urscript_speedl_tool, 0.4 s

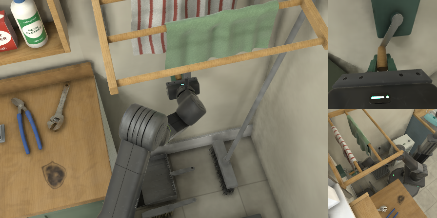R -1 1303 964, -22 34 91, 97 2 22, 24. Camera 2170, -3 85 53, 100 4 0

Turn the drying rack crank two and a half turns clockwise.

speedl(in_tool([0.161, -0.086, -0.058, 0.00, 0.00, 0.00]), a=5)
rq_move(213)
